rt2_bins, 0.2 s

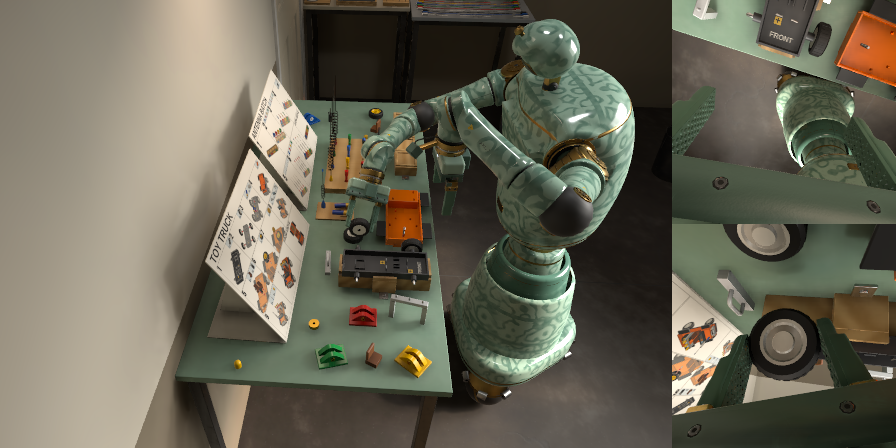R 601 160 85, 25 67 -69, -95 6 -30, 55. L 422 277 285, 0 0 -100, 0 -100 0, 110. Base. Camera 684 1204 1017, -1 -75 -66, -100 2 0

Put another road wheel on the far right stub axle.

0 128 142 115 131 134 125 151 128 128 128 128 128 128 0 128 128 128
